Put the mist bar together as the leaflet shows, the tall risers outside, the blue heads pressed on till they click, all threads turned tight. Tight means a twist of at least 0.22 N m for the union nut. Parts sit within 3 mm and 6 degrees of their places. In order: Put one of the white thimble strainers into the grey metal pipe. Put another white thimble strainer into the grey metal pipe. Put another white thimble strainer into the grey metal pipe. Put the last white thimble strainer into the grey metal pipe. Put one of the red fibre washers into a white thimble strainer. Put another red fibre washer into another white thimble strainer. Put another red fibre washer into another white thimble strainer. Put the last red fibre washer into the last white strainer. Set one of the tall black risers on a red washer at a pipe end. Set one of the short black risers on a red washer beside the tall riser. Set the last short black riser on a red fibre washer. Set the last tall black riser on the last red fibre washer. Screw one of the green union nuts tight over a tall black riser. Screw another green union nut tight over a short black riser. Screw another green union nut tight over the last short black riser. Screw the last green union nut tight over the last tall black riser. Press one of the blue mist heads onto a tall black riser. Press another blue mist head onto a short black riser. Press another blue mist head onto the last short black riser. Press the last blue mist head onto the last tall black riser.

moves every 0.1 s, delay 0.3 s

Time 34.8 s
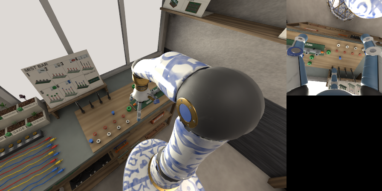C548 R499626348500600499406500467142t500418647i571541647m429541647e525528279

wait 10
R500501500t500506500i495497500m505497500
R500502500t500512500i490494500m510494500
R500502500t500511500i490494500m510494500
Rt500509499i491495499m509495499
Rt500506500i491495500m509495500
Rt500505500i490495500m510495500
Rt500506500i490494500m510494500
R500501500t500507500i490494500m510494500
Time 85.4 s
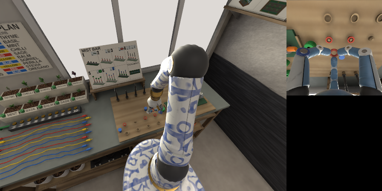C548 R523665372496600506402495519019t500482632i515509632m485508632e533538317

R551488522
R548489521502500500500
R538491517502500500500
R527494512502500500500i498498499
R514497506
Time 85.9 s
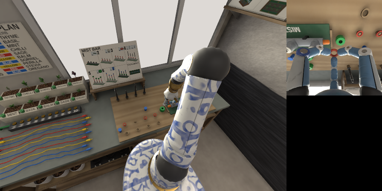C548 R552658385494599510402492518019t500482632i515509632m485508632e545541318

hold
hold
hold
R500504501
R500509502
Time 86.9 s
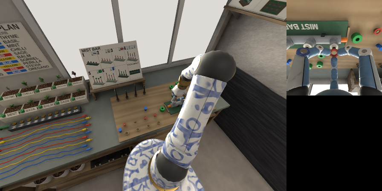C548 R559660388494599512402492518019t500481632i516509632m486508632e550544321

R500502500
R500501501
R500501501
R500502500
R500502499i499498499
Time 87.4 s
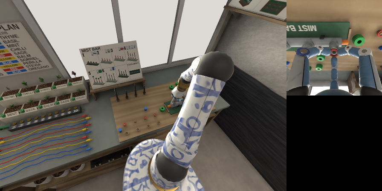C548 R559663388494599512402492518019t500481632i516509632m486508632e550545323

Rt500501500i499499500m501500500
R500501500t500499500i501500500m499500500
Rt500498500i501501500m499501500
Rt500497500i502502500m498501500
Rt500497500i503502500m497502500
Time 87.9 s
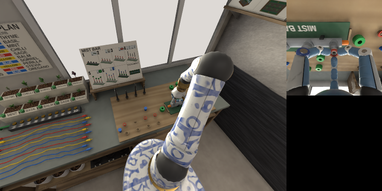C548 R560664388494599512402492518019t500482632i516508632m485508633e551545323

Rt500495500i505503500m493504500
Rt500497500
Rm496502500
Ri501501500
hold
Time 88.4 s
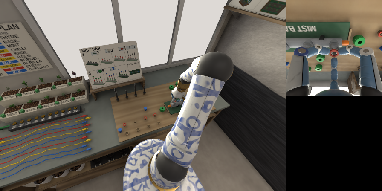C548 R559664389494599512402492518031t500476632i520511632m480512632e551546323

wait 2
R500493500t500499500i501501500
R499487499500501500500
R491488496500502500500
R481493492500503500500
R467498486499505500500m499501500
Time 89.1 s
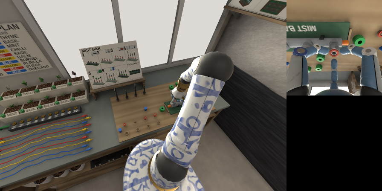C548 R559662388494599512402492519034t500475632i522513632m479512632e550544322

R457501482498507499500
R452504480497508499500
R450505479497508500500
R450506478498508500500
R450507478498508500500
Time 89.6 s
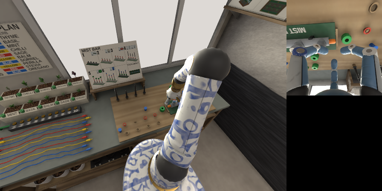C548 R544661382497599511404494527035t500475632i522513632m478513633e539539318

R450507479498508501500
R450507480497508501500
R450507479497508500500
R450508478497508500500
R450508479498508501500e471502498
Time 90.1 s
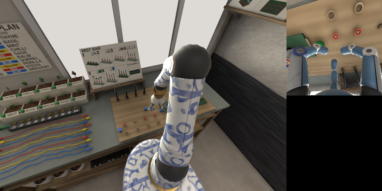C548 R518664371498600508409495541035t500475632i522513632m478513633e526537316

R450508479498508501500
R450508479498508501500
R451508479497508501500
R452508480497508501500
R454507481498507501500
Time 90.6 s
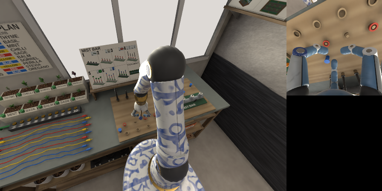C548 R489669358500600503417498556035t500475632i522513632m478513633e510538315

R464506484499505501500
R475504489499504501500
R488502494
R496501498
hold
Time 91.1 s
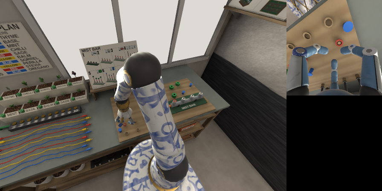C548 R469672349500600500424500565035t500475632i522513632m478513633e499542314

hold
R500504500
R500509500
R500513500
R500514500
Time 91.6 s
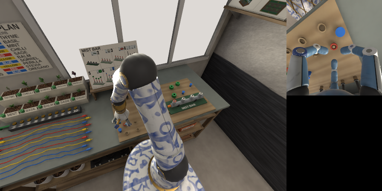C548 R468674348499600500424499565035t500475632i522513632m478513633e498542315

R500513500
R500511500t500503500i498499500m502499500
R501507500t500508500i493496500m507496500
R501504500t500503500i497498500m503498500
Rt500501499i497498498m503498498
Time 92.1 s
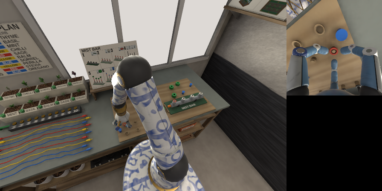C548 R468680348499600500424499565034t500475632i522513632m478513633e495546318

Rt500499500i498499500m502499500
Rt500503500i496498500m504498500
Ri497498501m503498501
Rt500504500i496498500m504498500
Rt500504500i497498500m503498500
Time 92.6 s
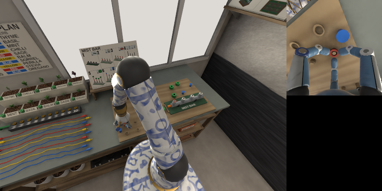C548 R468681348499600500424499565021t500481632i516509632m484509632e494546319

Rt500501499i498499498m502499498
Ri497498498m503498498
R500500500
R500493500
R501487500
R509485503500499500500
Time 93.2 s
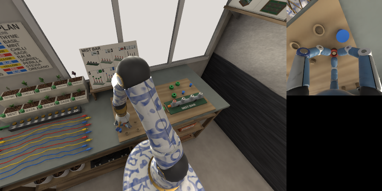C548 R468681348499600500424499565019t500482632i515508633m485508633e494546319

R519486508500498500500
R532487513501496500500
R541487517502494500500
R547487519502494499500
R549487520501494499500
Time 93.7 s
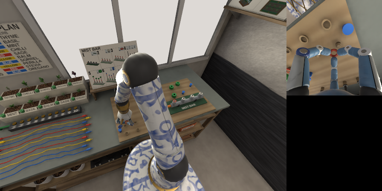C548 R475674351499600501422499563019t500481632i515508633m485508633e502542316

R549487520501493499500
R549488520502493499500
R549489520502494499500
R550489520502494499500
R550489520502493499500
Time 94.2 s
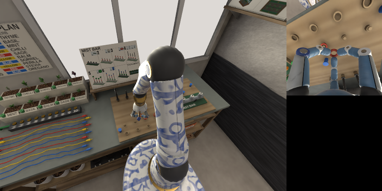C548 R500667362498600503415497553019t500481632i515508633m485508633e517538316

R549490520502493500500
R549490520502494500500
R550490520502494499500
R550491520502493499500
R549492520502493499500
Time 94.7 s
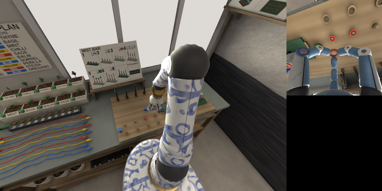C548 R526662373497600507409495542019t500481632i515508633m485508633e530537315

R549491521502494500500
R549492521502494500500
R550493520502493500500
R550494520502493500500
R548495519502494500500
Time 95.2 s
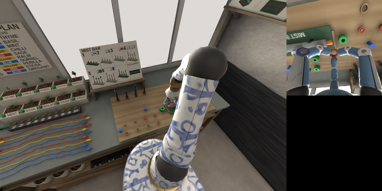C548 R552657384496599509405493531019t500481632i515508633m485508633e543540318

R544497518502495500500
R534500514502496499500
R522503509502497499500
R511503504
hold
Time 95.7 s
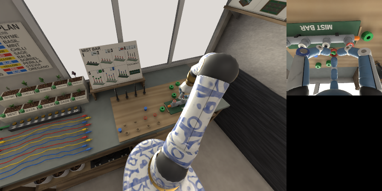C548 R575655393494599512402492520019t500481632i515508633m485508633e555547323

hold
hold
R500505501
R499510501
R499513501
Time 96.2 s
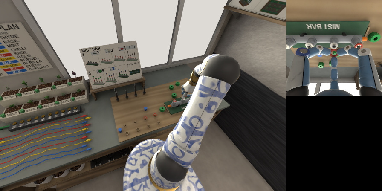C548 R578656394494599513402492519019t500481632i515508633m485508633e557548323

R500513500
R500511500
R500508500
R500505500
hold
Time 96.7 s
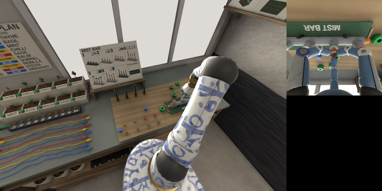C548 R578662395495599513402492519019t500481632i514508633m485508633e558551326

R500501501
R499501501
R499502501
R500502499i499499499m501499499
Rt500501500
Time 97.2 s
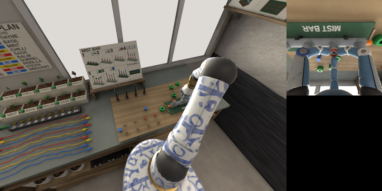C548 R578664395495599513402492519019t500481632i514508632m485508633e558552326

Rt500499500i501500500m500500499
R500501500t500498500i502501501m499501500
Rt500497500i503501501m498501500
Rt500497500i503502501m497502500
Rt500495500i506503500m495503500
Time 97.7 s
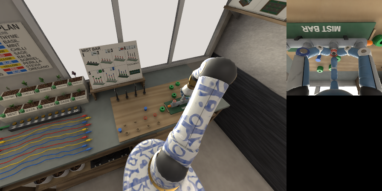C548 R578664395495599513402492519020t500480632i515508632m485509633e559552327

Rt500497500
Rm497502500
hold
hold
hold
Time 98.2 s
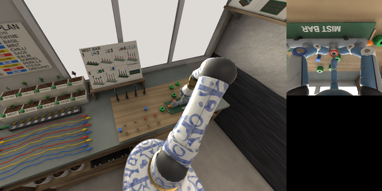C548 R578665395495599513402492519032t500475632i521512632m479512633e559552327

R500493500t500499500i501501500m499501500
R499485500
R494481497499500500500
R485483493
R472488487498500500500
R461494481497500499500
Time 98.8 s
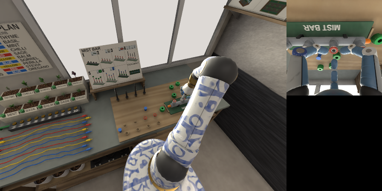C548 R577660394495599512402492519035t500475632i522512633m478513633e557549325

R454501478496500499500
R451506476496500499500
R451510476496500499500
R451512476496499499500
R452515477496499500500
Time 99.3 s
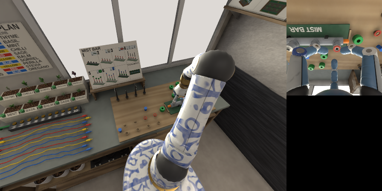C548 R555658383497600507402496519035t500475632i522513633m478513633e546542319

R452517478497500500500
R455519479497500500500
R458520480497500499500
R469519485497500500500
R480516490498500500500
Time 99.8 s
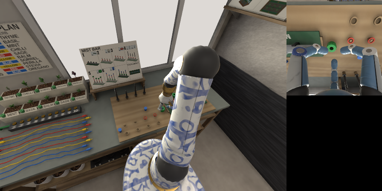C548 R532666372498600502402498519035t500475632i522513633m478513633e535540319

R491509496
hold
R500500500
hold
hold
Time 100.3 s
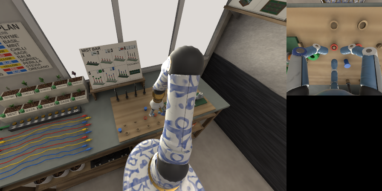C548 R523673368499600499402499519035t500475632i522513633m478513633e530542323

R500504501
R500509502
R500513502
R500515500
R500513500
R500511500t500503500i498499500m502498500
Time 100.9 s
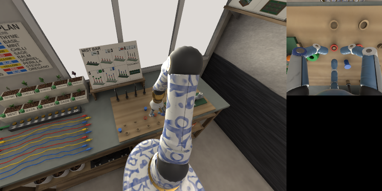C548 R523675368499600499402499519035t500475632i522513633m478513633e530544326

R500507500t500509500i493496500m507495500
R500504500t500501500i499500500m501499500
R500501500t500501499i497499498m503499498
Rt500502500i497498500m504498500
hold
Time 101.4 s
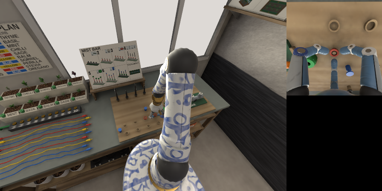C548 R523681368499600499402499519026t500480632i519511633m482510633e530546330

Ri497498501
Rt500504500i496498500m503498500
Rt500499500i499499499m501499499
Rt500501499i497498498m503498498
hold
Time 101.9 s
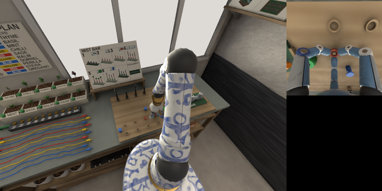C548 R523681368499600499402499519019t500482633i516509633m486508633e530546330

R500499500
R500493500
R501486500
R507481498
R516479497
R530479497501500501500
R542480499502500501500
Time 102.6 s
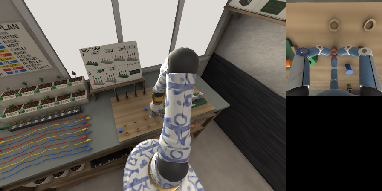C548 R523677368499600499402499519019t500481632i516509633m486508633e530543326

R549482502502500501500
R551484506502500500500
R552487509502500500500
R551488513502500500500
R550489517502500501500
